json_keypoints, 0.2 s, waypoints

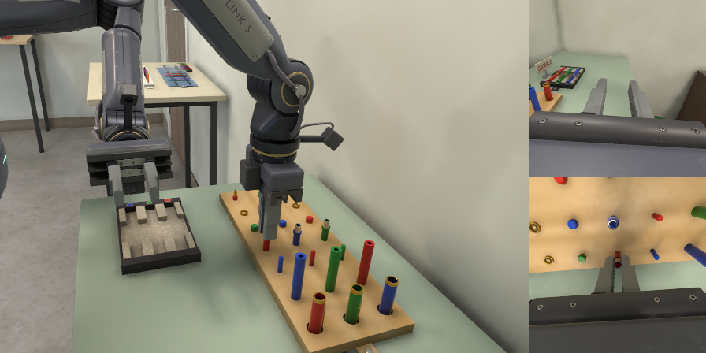R 558 -181 40, 0 0 -100, -1 -100 0, 9. L 370 -198 136, 0 -100 -1, -100 0 0, 30. Base. Camera 347 -657 374, 35 83 -43, 93 -36 6
{"right": {"points": [558.3, -180.5, 159.7, 558.1, -166.0, 39.7, 557.9, -195.4, 39.8]}, "left": {"points": [370.0, -78.1, 137.1, 344.7, -198.0, 136.5, 394.8, -198.2, 136.5]}, "base": [0.0, 0.0, 0.000]}

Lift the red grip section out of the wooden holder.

{"right": {"points": [558.2, -180.8, 160.8, 558.0, -171.0, 40.8, 557.8, -191.1, 40.8]}, "left": {"points": [369.9, -78.0, 136.8, 344.6, -197.9, 136.2, 394.6, -198.0, 136.1]}, "base": [-0.2, -0.2, 0.000]}
